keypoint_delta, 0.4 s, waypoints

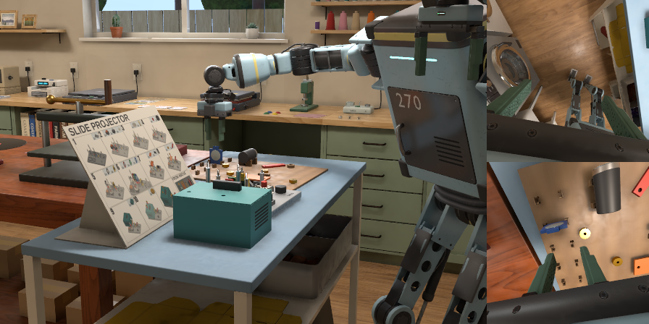R -97 370 2062, 0 100 -1, 89 -1 -46, 39. L 382 83 1167, 0 100 0, -56 0 83, 110. Base. Camera 1282, 0 22 98, 100 0 0

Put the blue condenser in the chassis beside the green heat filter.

R497504527499500502499501502 L500500500
